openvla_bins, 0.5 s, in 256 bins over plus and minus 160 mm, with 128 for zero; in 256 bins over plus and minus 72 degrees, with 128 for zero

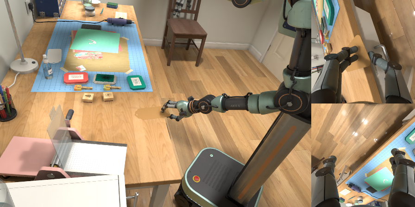R 159 -543 1327, -13 75 65, -57 48 -67, 126, tips 0 -75 146, 12 74 147, -12 74 147. L 56 45 1125, -71 18 69, 54 76 35, 22, tips 0 20 146, 12 -20 147, -12 -19 147. Camera 1508, 13 -75 -65

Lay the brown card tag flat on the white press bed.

128 128 128 128 128 128 255 128 128 128 128 128 128 128 128 128 127 125 129 136 118 143 2 128 121 128 128 135 128 128 135 128
